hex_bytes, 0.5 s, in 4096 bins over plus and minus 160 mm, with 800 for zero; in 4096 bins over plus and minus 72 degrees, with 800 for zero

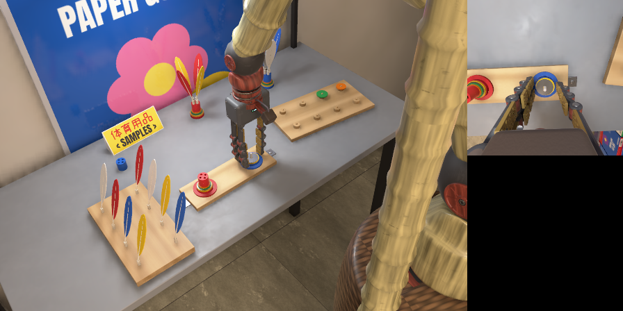R -16 829 860, 0 100 0, 80 0 59, 43. Base. Camera 873, -5 70 72, 100 7 0

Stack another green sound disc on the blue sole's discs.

8468786A17FD7FC800B1A800800800
